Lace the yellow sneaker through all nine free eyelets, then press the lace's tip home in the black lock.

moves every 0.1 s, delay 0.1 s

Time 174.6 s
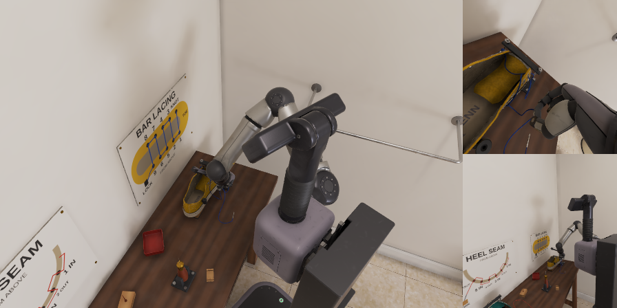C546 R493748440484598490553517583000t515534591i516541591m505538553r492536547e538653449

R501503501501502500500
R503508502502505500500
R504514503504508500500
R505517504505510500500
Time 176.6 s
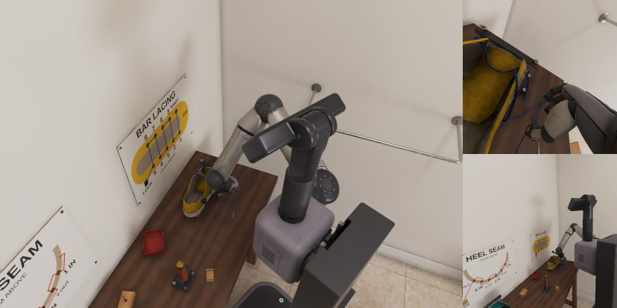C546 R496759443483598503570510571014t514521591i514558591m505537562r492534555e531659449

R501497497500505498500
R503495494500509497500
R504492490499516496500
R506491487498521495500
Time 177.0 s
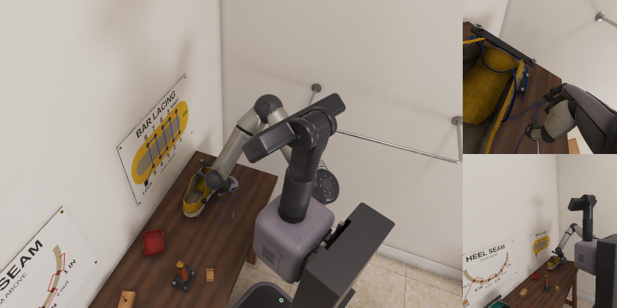C546 R497758442485599504575508566014t514521591i514558591m505537562r492534555e530659448

R506495484498527495500
R505501482498530496500
R505506481497534497500
R505508479497536498500
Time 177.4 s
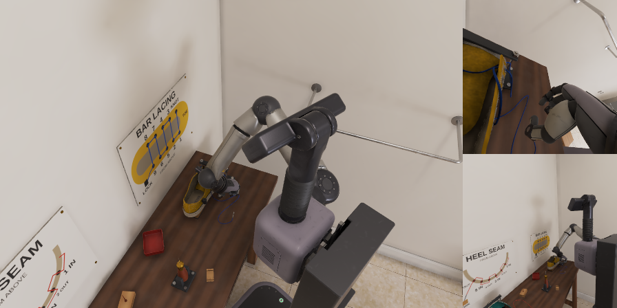C546 R499757437492600505592505538014t514521591i514558591m505537562r492534555e528662448

R505509479497537498500
R505510478497537498500
R505510478497537498500
R505509479496536498500
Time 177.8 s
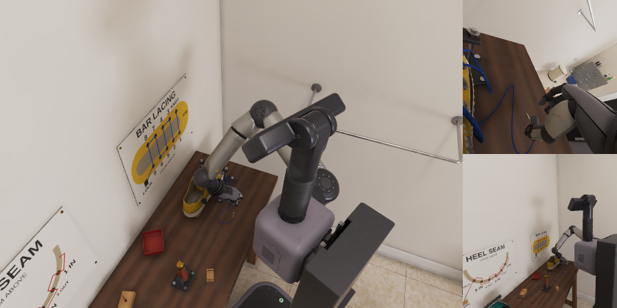C546 R501760430496600504600504494014t514521591i514558591m505537562r492534555e527667451

R505508482497533498500
R504507484497528499500
R503505488498520499500
R502503492499513499500
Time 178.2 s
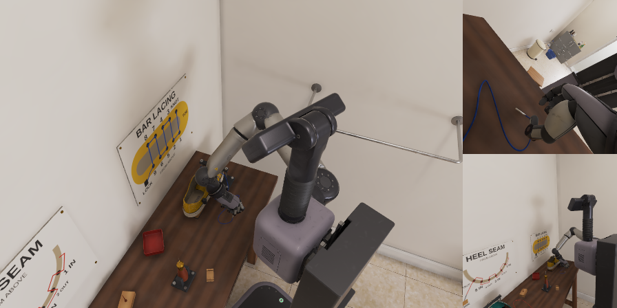C546 R503763424499600501590501457014t514521591i514558591m505537562r492534555e530671453

hold
R500501498500503500500
R500500498
hold
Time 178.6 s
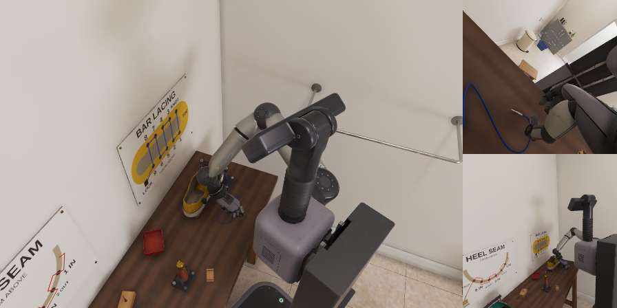C546 R503764422500600500586500449014t514521591i514558591m505537562r492534555e531672454

hold
hold
hold
hold
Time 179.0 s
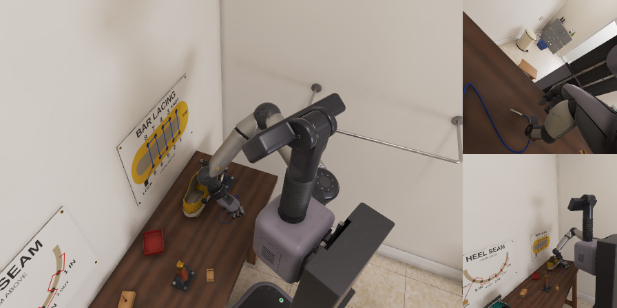C546 R503764422500600500586500449014t514521591i514558591m505537562r492534555e531671454

R500507501500499500500t501505500i501495500
R500515502500498500500
R501523503500497500500i500495500
R501525502500497500500i500497500
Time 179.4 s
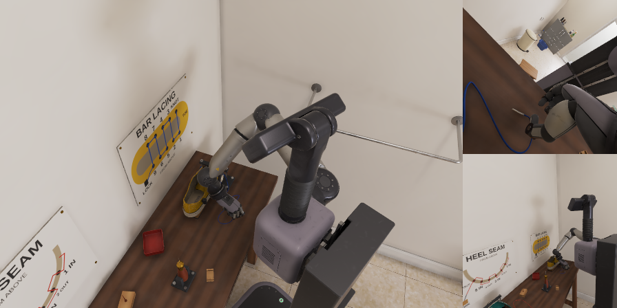C546 R503767423500600500587500450008t515525591i515554592m505537562r492534555e529674454

R501521501t500501500
R500515500t500499500
Rt500501498i501496498m500500499r500500499
R500503499t500501500i500499500m500500501r500499500
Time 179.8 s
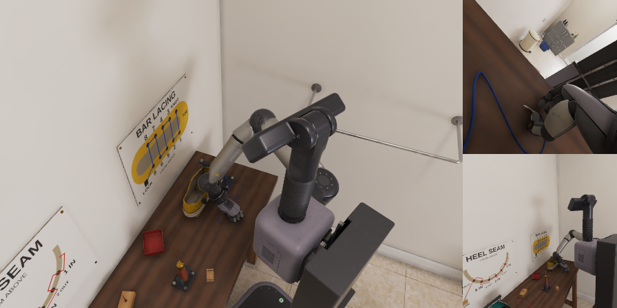C546 R503774423500600500588500452006t515526591i515552592m505537562r492534555e527679454

Rt500503499i500497499m500500499
Rt500503501i500497501m500500501r500500501
Rt500504500i501496501
Ri501496501
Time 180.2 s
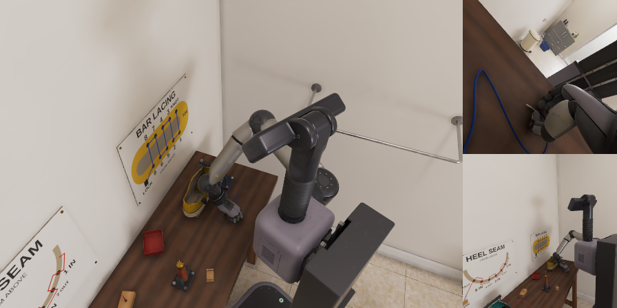C546 R503775423500600500588500452002t515528590i515548591m505537562r492534556e527679454

Rt500504500i501496500
Ri500495500
Rt500504500
Rt500501500i499500500
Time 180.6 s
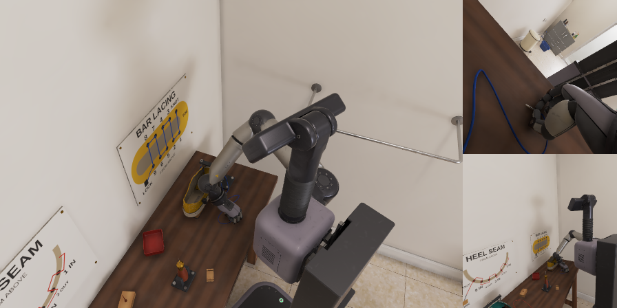C546 R503775423500600500588500452000t515532591i516544592m505537563r492534556e527679454

Rt500504497i501496497m500500499r500500499
Rt501509494i502491494m500500497r500500497
Rt502513491i503487491
Rm500500497
